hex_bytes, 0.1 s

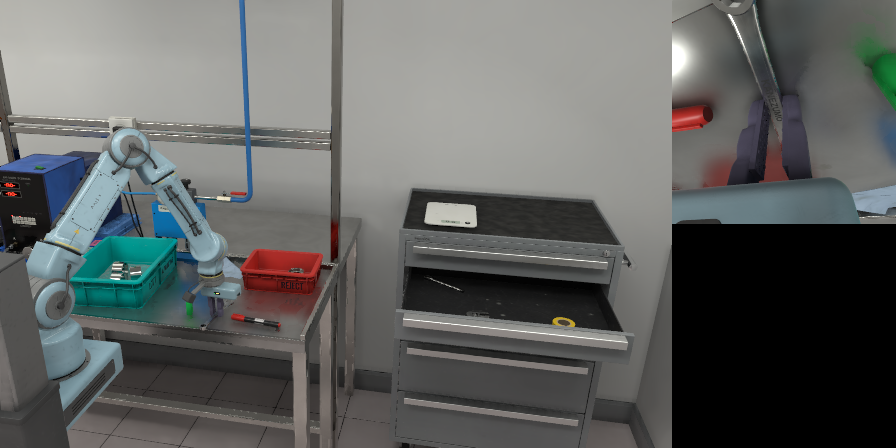R -331 815 1459, 1 100 0, -95 1 30, 12. Base. Camera 899, 0 35 94, 100 -1 0

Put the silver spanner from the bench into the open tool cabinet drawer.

8058057D3800800800FFF800800800
